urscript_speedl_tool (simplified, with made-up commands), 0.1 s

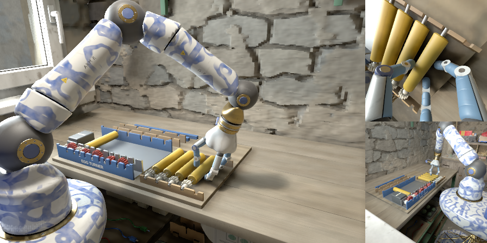R 62 399 737, -33 92 20, 80 39 -46, 44, tips 0 -34 147, 24 14 146, -24 14 146. Base. Camera 433, -1 32 95, 100 3 0

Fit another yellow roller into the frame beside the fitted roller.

speedl(in_tool([0.000, 0.000, 0.000, 0.00, 0.00, 0.00]), a=5)
rq_move(187)
set_thumb([0.000, 0.000, 0.000])
set_index([-0.011, -0.011, 0.000])
set_middle([0.011, -0.006, 0.000])
set_base([0.000, 0.000, 0.00])
